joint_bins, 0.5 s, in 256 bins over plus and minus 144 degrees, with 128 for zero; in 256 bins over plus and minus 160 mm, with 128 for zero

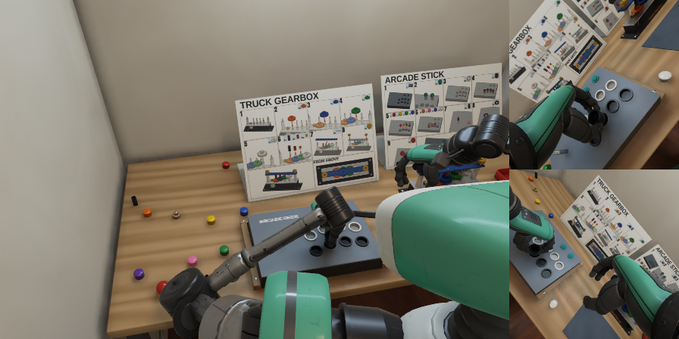R joints 117 47 -97 111 -93 60 -149, 500 -57 205, 0 0 -100, 79 61 0, 40, tips 15 19 124, 24 74 125, 6 74 125, -10 40 66, -22 39 59. L joints 45 41 -42 132 31 -99 54, 444 116 81, -1 1 -100, -100 5 1, 22, tips 15 -28 124, 23 -65 125, 6 -65 125, -10 -43 56, -22 -42 51. Torso joints 240. Base. Camera -183 212 789, 77 11 -63, 12 -99 -2

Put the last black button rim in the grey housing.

128 128 128 128 128 128 128 106 128 128 128 128 128 128 128 128 128 128 128 128 128 128 128 128 128 128 128 128 128 128 19 126 128 128 128 128 128 129 128 128 128 128 128 128 128 128 128 128 128 128
